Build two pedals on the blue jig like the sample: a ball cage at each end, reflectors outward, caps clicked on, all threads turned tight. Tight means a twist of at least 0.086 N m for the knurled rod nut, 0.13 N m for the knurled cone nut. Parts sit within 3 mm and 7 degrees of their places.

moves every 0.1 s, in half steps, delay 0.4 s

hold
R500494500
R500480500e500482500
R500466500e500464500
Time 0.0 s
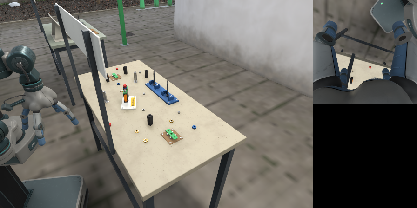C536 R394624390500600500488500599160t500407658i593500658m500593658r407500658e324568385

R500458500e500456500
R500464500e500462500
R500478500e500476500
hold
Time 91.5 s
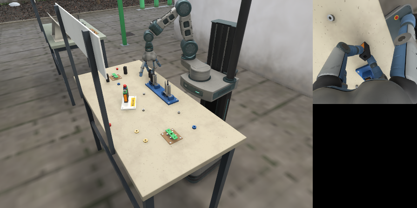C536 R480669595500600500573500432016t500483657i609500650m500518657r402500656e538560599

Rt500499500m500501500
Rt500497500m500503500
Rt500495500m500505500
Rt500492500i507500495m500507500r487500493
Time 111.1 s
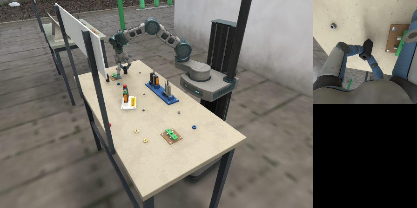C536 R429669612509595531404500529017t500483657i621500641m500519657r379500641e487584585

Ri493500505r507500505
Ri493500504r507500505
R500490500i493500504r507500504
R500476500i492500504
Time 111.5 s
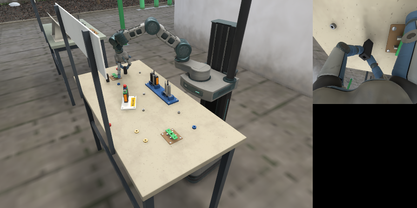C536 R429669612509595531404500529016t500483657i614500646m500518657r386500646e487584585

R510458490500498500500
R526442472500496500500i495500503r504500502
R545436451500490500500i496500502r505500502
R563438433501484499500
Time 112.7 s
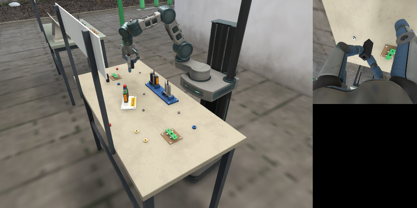C536 R452645586501594533400499504016t500483657i598500656m500518657r402500656e517565580

R582474412500470497500
R584476411500470497500
R585478410500472497500
R585480410500474497500
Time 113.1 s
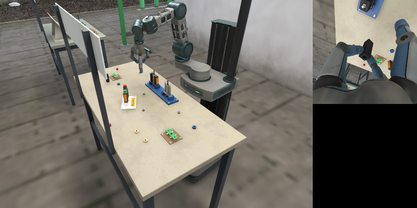C536 R469638568493594532402499480016t500483657i598500656m500518657r403500656e530560581

R582486409501476499500
R582490412501480499500
R575496422500486497500
R562502435499492499500
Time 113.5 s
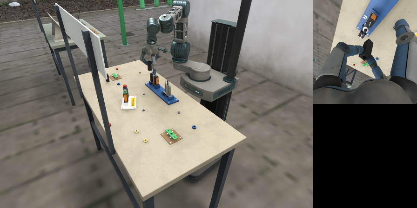C536 R487633549486594530409499459016t500483657i598500656m500518657r403500656e532559579

R543510453
R526514469
R512512486
R504506496
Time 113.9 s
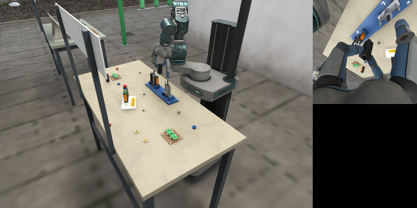C536 R501631533483594528414500448016t500483657i598500656m500518657r403500656e530559572

hold
hold
hold
R500514500
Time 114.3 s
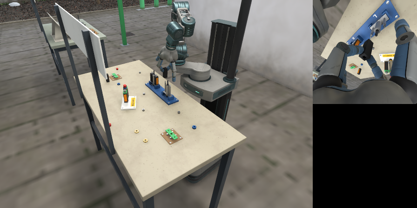C536 R508634526482594528415500447016t500483657i598500656m500518657r403500656e531559568

R501528499
R503528500
R501524499e500500508
R500522500
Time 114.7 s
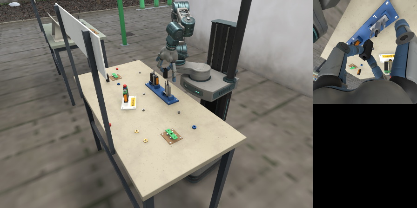C536 R508634526483595527415500447016t500483657i598500656m500518657r403500656e531559569

R500520500
R501520501
R500526500
R499540499
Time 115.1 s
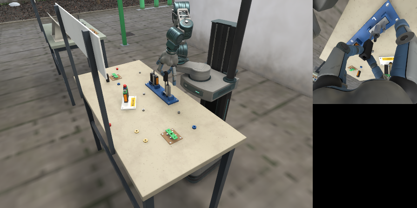C536 R508641525482594528415500447016t500483657i598500656m500518657r403500656e532560571

R500554500
R500558500e496502487
R500556500
R500540500
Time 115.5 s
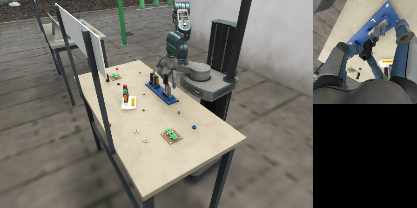C536 R508646525482594528415500447016t500483657i598500656m500518657r403500656e533560571

R501524499
R501510499
hold
hold
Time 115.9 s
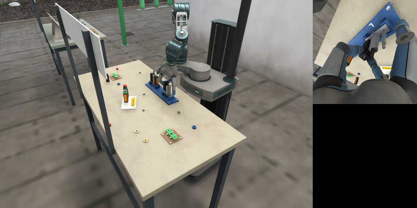C536 R508658526483594528415500447016t500483657i598500656m500518657r403500656e532561567

hold
R500500500
hold
hold
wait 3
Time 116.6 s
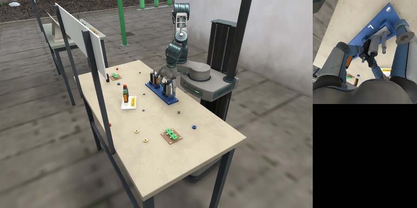C536 R508660526483595527415500447016t500483657i598500656m500518657r403500656e532561567

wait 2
Rt500507496m500488494
Rt500502499m500496498
R501500499t500499500m500501500
Rt500497500m500503500
Rt500494500i502500499m500505500r498500499
Rt500492500i513500493m500507500r486500492
Ri518500489r482500489
Ri518500489m500503501r482500488
R500498500t500495500i515500489m500505500r486500490
R500484500r490500492
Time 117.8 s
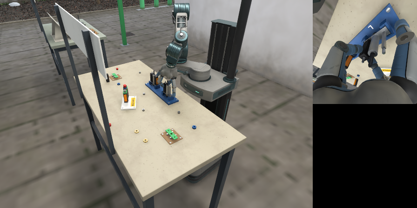C536 R508660526483595527415500447027t500477657i600500654m500523657r400500655e532561567

R499466499i507500494r493500494
R496444501
R491430506
R471430516500492500500r499500499
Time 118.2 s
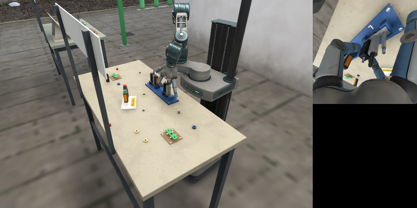C536 R509659526483595527415500447039t500471657i620500642m500529657r380500642e532561567

R446440527499484499500t500500501i501500499
R420456541497476497500
R404470548496468496500r499500500
R399482553496462496500
